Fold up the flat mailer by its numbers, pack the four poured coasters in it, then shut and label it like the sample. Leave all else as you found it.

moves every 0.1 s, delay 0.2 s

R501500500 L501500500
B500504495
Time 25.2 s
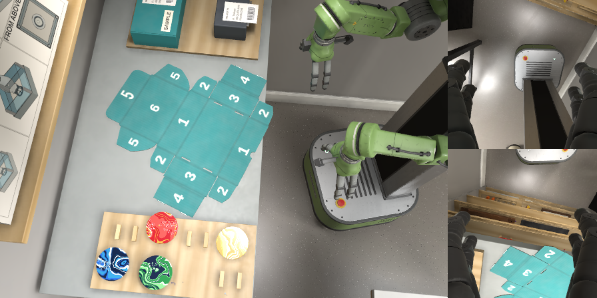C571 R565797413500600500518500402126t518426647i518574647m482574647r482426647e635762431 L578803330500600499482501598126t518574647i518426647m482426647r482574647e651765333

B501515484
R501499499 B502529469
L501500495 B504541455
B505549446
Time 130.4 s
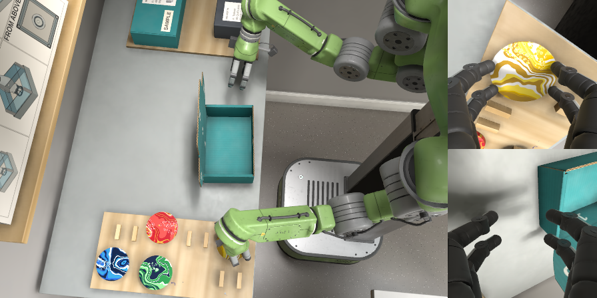C571 R507802406480591463489460409059t518462646i518537646m482538646r482462646e588767400 L503819280500600500542500409069t518543647i518458647m482458647r482545646e577776293

L501461519500503500500
L500468537500504500500e497481507
L499480553500504500500e496490510
L499489560500503500500e494495512
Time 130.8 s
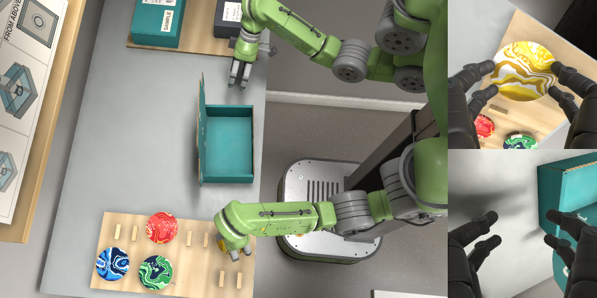C571 R507802405480591463489461409059t518462646i518537646m482538646r482462646e587769401 L503807284499600499540500408069t519543647i518458647m482459647r482545646e577768294

L500494561e492498513
L500496562501501500500
L500496562
L500495562501501500500
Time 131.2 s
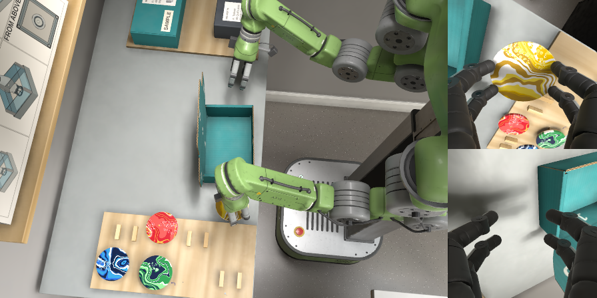C571 R507802406480591463489461409059t518462646i518537646m482538646r482462646e587769401 L502801309499600499536499407069t519543647i518458647m482459647r482545646e575766299

L500496562
L500497560501501500500
L500498554
L500504538
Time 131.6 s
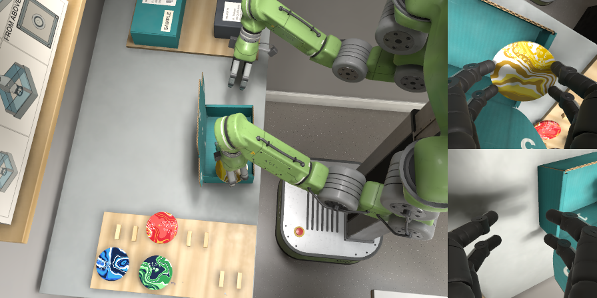C571 R507802406480591463489461409059t518462646i518537646m482538646r482462646e587769401 L502800336499600498535499406069t519543647i518458647m482459647r482545646e569762307

L500510521
L501508508
hold
hold
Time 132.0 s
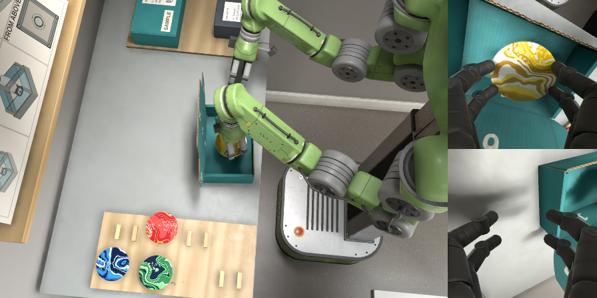C571 R507803406480591463489460409059t518462646i518537646m482538646r482462646e587769401 L502802353500600498534499406069t519543647i518458647m482459647r482545646e565761314

hold
hold
hold
L500499499
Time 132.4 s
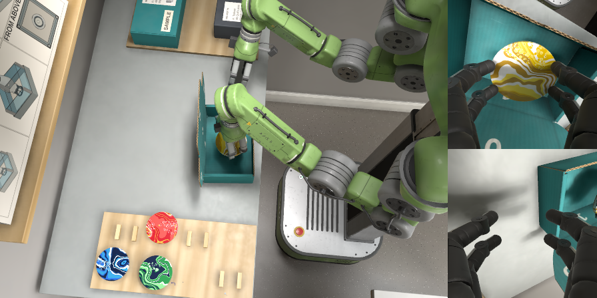C571 R507802406480591463489460409059t518462646i518537646m482538646r482462646e588769401 L502803354499600499534500406069t519543647i518458647m482459647r482545646e565762314

hold
hold
hold
L501511499
L501525499
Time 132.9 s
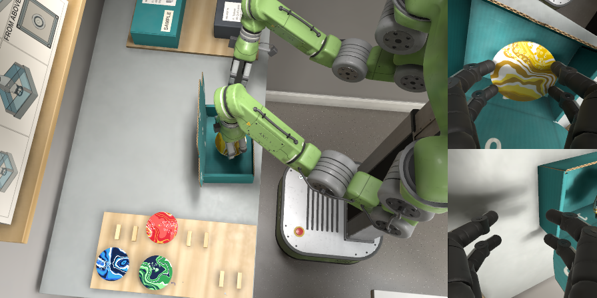C571 R507802406480591463489460409059t518462646i518537646m482538646r482462646e588769401 L501803354499600499534500406069t519543647i518458647m482459647r482545646e565762314

L501535499
L501536499
L501529500
L501519499
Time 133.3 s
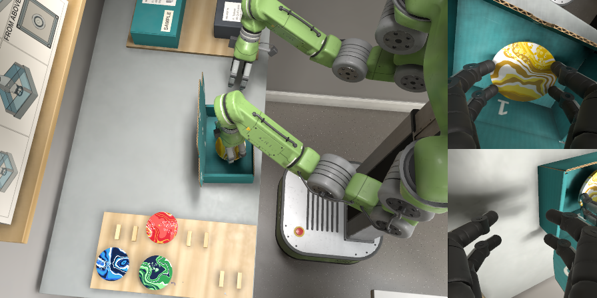C571 R507802406480591463489460409059t518462646i518537646m482538646r482462646e587769401 L501814354500600499534499406069t519543647i518458647m482459647r482545646e565767314

L501509499
hold
hold
hold
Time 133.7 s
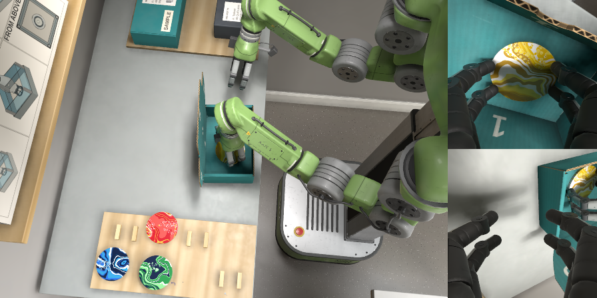C571 R507802406480591463489460409059t518462646i518537646m482538646r482462646e588769401 L501822354499600499534500406069t519543647i518458647m482459647r482545646e566772313

Lt500490499r500475496
L501499500t500498501i500510500m500512500r500485500
Lt500511501i500490502m500491502r500506502
L501498499t500521500i500477500m500476500r500520500
Lt500523499i500473499m500472499r500524499
L501497499i500482498e499503501
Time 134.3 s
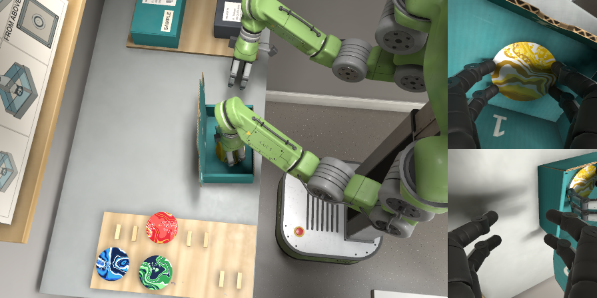C571 R507802406480591463489460409059t518462646i518537646m482538646r482462646e587769401 L501821354499600499534500406070t519544647i518458647m482459648r482545647e566772314

L501486500i500493499m500492499r500507499
L501474499m500499500
L501460497m500501500
L501453491
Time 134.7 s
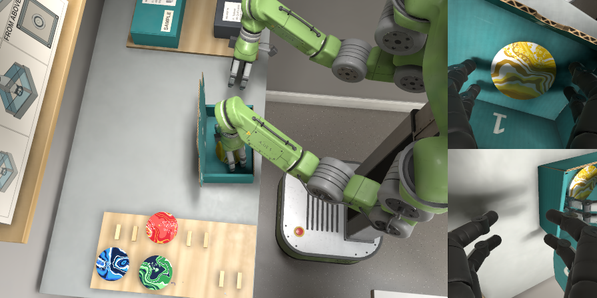C571 R507803406480591463489460409059t518462646i518537646m482538646r482462646e587769401 L501819354499600499534500406117t519567647i518433647m482432647r482568647e566771314

L501465471
L501484450
L501497439
L500502436500499500500
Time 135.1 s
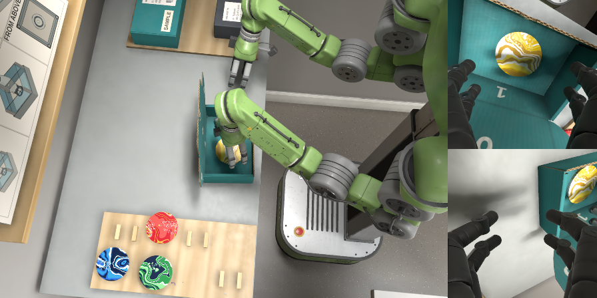C571 R507803406480591463489460409059t518462646i518537646m482538646r482462646e587769401 L501802348499600499534500406118t519567646i518433647m482433647r482567647e566762312

L500504436
L501504436
L501504437499499499500
L498505438
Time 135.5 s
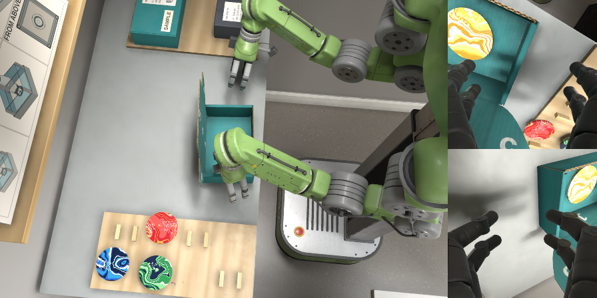C571 R507802406480591463489460409059t518462646i518537646m482538646r482462646e587769401 L501802322499600501535501406118t519567646i518433647m482433647r482567647e573764302

L485505444499498500500
L470505454
L454505474499498500500
L442505492499498500500
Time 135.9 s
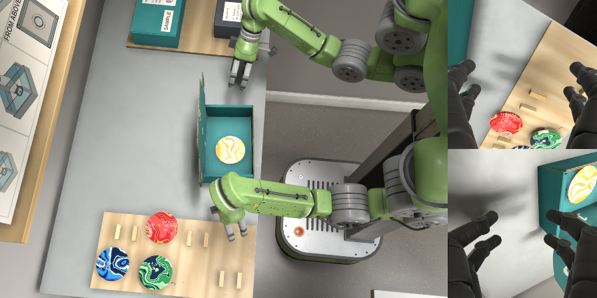C571 R507802406480591463489460409059t518462646i518537646m482538646r482462646e587769401 L499804296500600501537501407118t519567646i518433647m482433647r482567647e572765296

L438504502499498501500
L438504505499498502500
L442504505499498502500
L448504504499498502500
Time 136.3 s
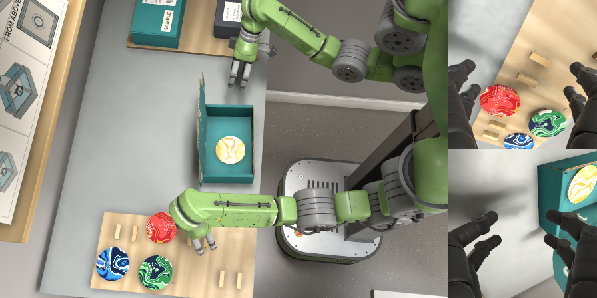C571 R507802406480591463489461409059t518462646i518537646m482538646r482462646e587769401 L476806289502600500539500408118t519567646i518433647m482433647r482567647e550763293

L463509503
L480514502
L493511501
hold
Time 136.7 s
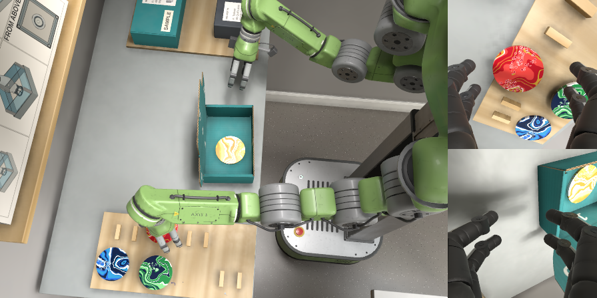C571 R507802406480591463489461409059t518462646i518537646m482538646r482462646e588769401 L454809291502600500541499409118t519567646i518433647m482433647r482567647e530755294

hold
L501499500
L500501500t500497500i500502500m500501499r500498500
L500508499t500491500i500508500m500507499r500492500
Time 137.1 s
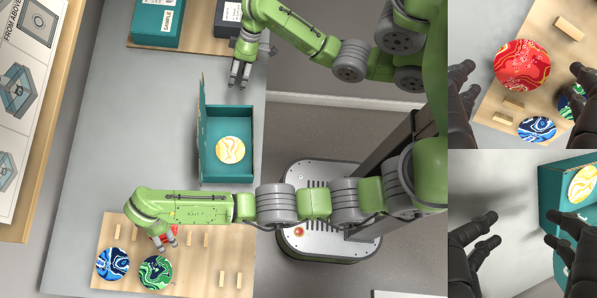C571 R507802406480591463489461409059t518462646i518537646m482538646r482462646e588769401 L452812291500600499541499409118t519567646i518433647m482433647r482567647e529756294

L501515498t500488500i500512500m500511500r500488500
L501516498i500511500m500512500r500489500
L501513499t500494500i500511500m500512500r500489500
L502507499t500496500i500511500m500512500r500489500
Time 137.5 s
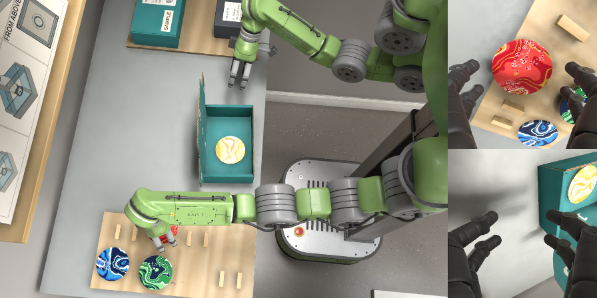C571 R507803406480591463489461409059t518462646i518537646m482538646r482462646e588769401 L452816291500600499541499409103t519559647i518440647m482440646r482560647e529758294

L501502500t500495500i500511500m500512500r500489500
Lt500494500i500499500m500512500r500489500
Lt500492500i500496500m500499500r500501500
L502500500t500491500m500497500
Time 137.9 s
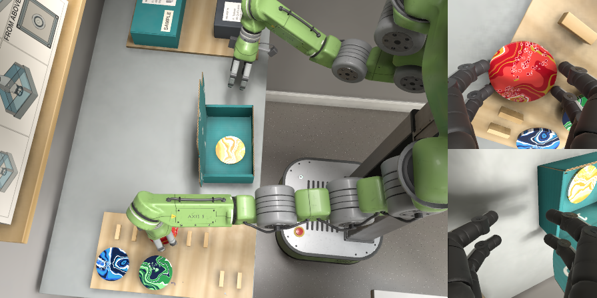C571 R507802406480591463489461409059t518462646i518537646m482538646r482462646e588769401 L451820291500600499541500409084t519552647i518452647m482453647r482548647e529759293

Lt500501500i500504500m500504500r500496500
Lt500497500i500514499m500514499r500486499
Lt500496500i500516499m500516499r500484499
Lm500513499
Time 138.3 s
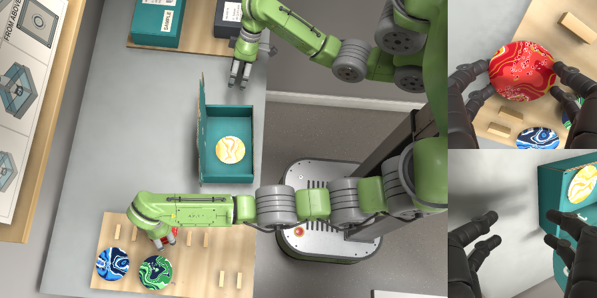C571 R507802406480591463489461409059t518462646i518537646m482538646r482462646e588769401 L451820290500600499541499409080t519545647i518449647m482454647r482547647e529759293

Lt500495500i500510500m500514499r500486499
Lt500496500i500511499m500515498r500484498
Lt500495500i500512499m500517498r500482498
Lt500493500i500514499m500518498r500481498
Li500515498m500520497r500479497
Lt500491499i500517498m500521496r500478497
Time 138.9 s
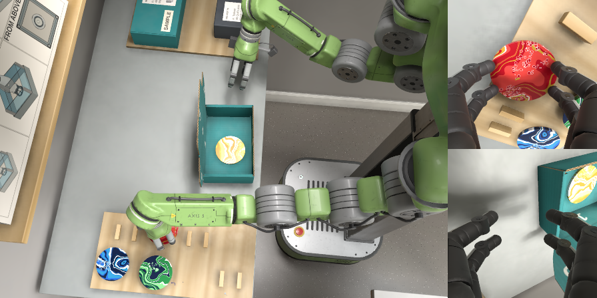C571 R507802406480591463489460409059t518462646i518537646m482538646r482462646e588769401 L451819291500600499541500409069t519543647i518458646m482459647r482545647e529759293

Lt500490499i500518498m500522496r500476497
L502500499i500519498m500524496r500475497
L502492499
L504482500
L511471500r500475496
L523467499
L540475497500501500500
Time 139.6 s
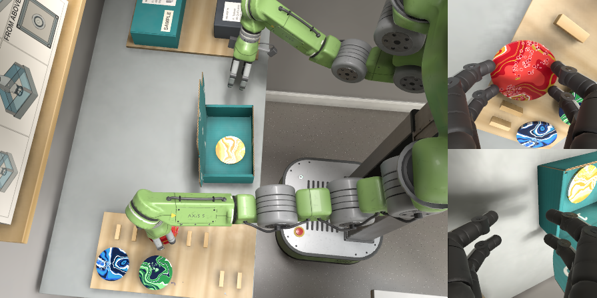C571 R507803406480591463489461409059t518462646i518537646m482538646r482462646e588769401 L452814291500600499541500409069t519543647i518458647m482459647r482545647e529758293

L554486496500502499500
L560492496500502499500e549516500
L561494497500502499500e551511500
L561495499500502499500
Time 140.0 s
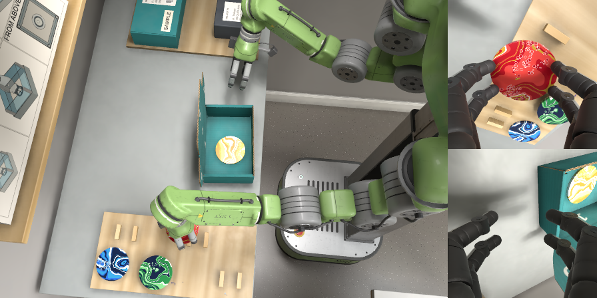C571 R507802406480591463489460409059t518462646i518537646m482538646r482462646e588769401 L470805289499600499540500408069t519543647i518458647m482460647r482545647e543760293

L558494504500502499500
L547495522500502498500e538503507
L532494541e522504510
L517496553500501498500e509500512
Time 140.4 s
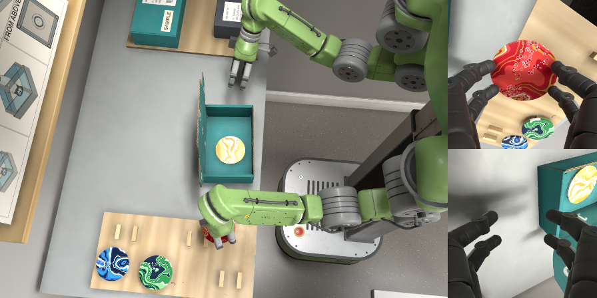C571 R507802406480591463489460409059t518462646i518537646m482538646r482462646e588768401 L496803291498600499537500407069t519543647i518458647m482460647r482545647e568764294

Re500501500 L506497558e498495513
L501497560501501499500
L501496561
L502496561501501500500
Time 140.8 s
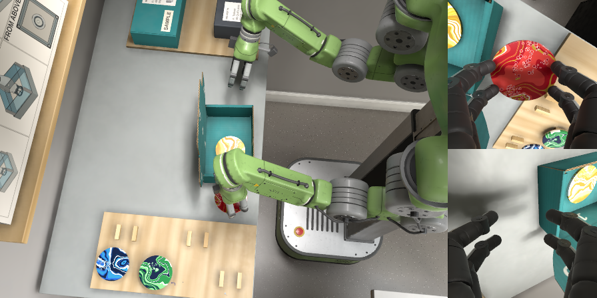C571 R507802406480591463489461409059t518462646i518537646m482538646r482462646e587769401 L501801314499600498536499407069t519543647i518458647m482460647r482545647e573765299

L502496560501501500500
L501496557501501500500
L501498552501501500500
L501505537
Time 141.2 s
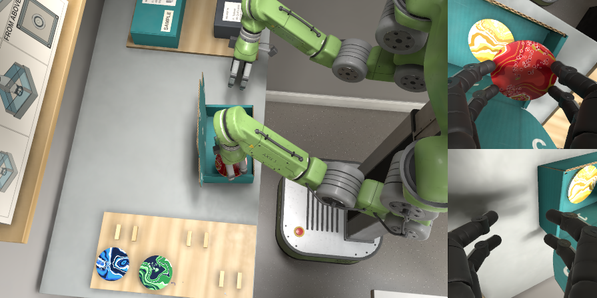C571 R507802406480591463489461409059t518462646i518537646m482538646r482462646e587769401 L501800340499600498535499406069t519543647i518458647m482460647r482545647e569761307

L501510521
L501508508
hold
hold
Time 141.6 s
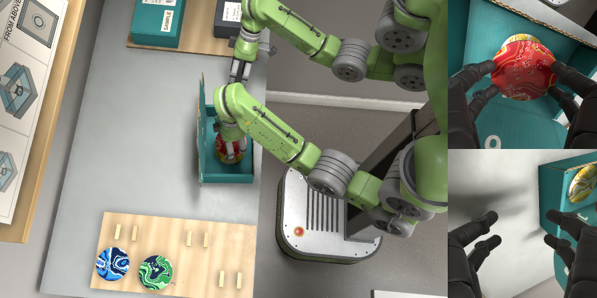C571 R507803406480591463489460409059t518462646i518537646m482538646r482462646e587769401 L501802354500600498534499406069t519543647i518458647m482460647r482545647e565760314

hold
L501511500
L501523500
L501530499
